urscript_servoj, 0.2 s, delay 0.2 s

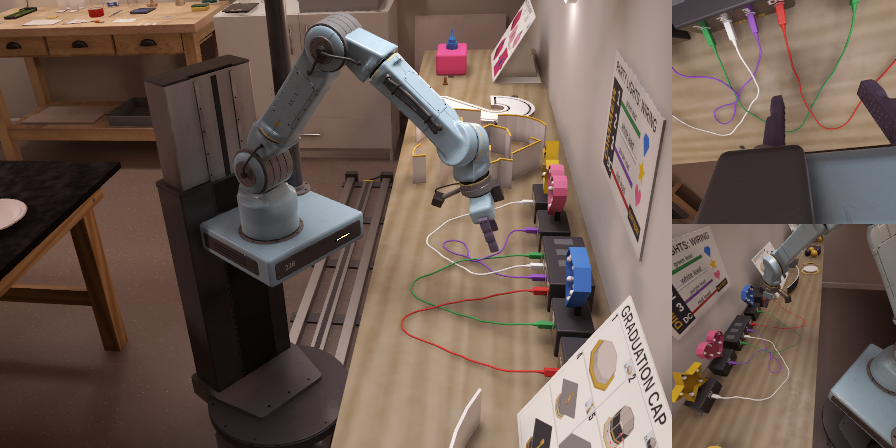R joints -7 32 8 99 -3 36 -35, 618 152 186, 28 20 -94, 57 -82 0, 72. Torso joints 493. Base. Camera 1307 -903 888, -65 59 -48, 70 72 -7
servoj([-0.1184, 0.5608, 0.1474, 1.7244, -0.0608, 0.6263, -0.6188])
rq_move(0)
set_torso([0.493])
set_base([0.000, 0.000, 0.0000])

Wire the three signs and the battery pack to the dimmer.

servoj([-0.1032, 0.5328, 0.1536, 1.7446, -0.0602, 0.6417, -0.6344])
set_base([0.000, 0.000, 0.0001])
